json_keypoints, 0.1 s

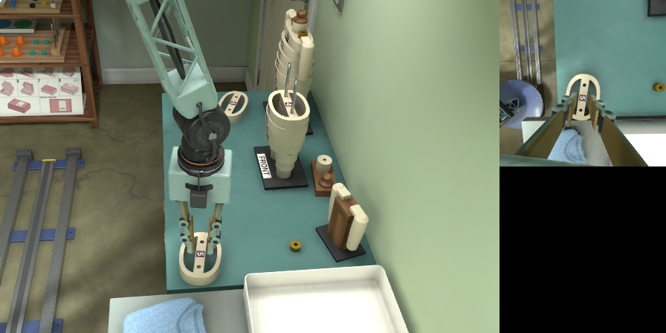R 635 -225 71, 1 0 -100, 67 -74 0, 31. Base. Camera 86 -809 1010, 57 48 -66, 68 -73 7
{"arm": {"points": [634.1, -225.6, 190.9, 617.7, -206.5, 70.9, 651.8, -244.4, 71.0]}, "base": [0.0, 0.0, 0.000]}

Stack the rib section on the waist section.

{"arm": {"points": [634.3, -225.5, 187.3, 617.8, -206.5, 67.3, 651.9, -244.3, 67.4]}, "base": [0.1, 0.0, 0.000]}
